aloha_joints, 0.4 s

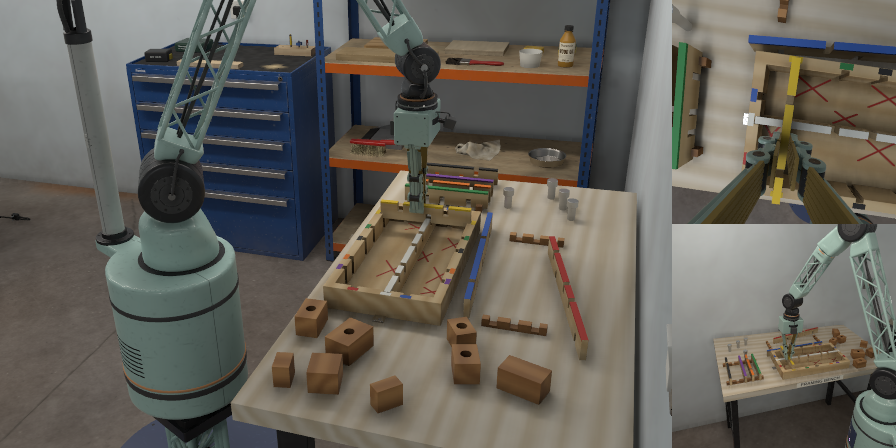R joints 34 20 127 1 31 30, 501 -308 930, 2 0 -100, -90 -43 -2, 11. Torso joints 21. Base. Camera -787 -1360 1682, 62 65 -44, 71 -71 -4
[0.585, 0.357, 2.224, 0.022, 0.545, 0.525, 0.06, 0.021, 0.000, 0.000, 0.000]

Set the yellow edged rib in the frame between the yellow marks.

[0.586, 0.372, 2.233, 0.023, 0.521, 0.523, 0.00, 0.021, 0.000, 0.000, 0.000]
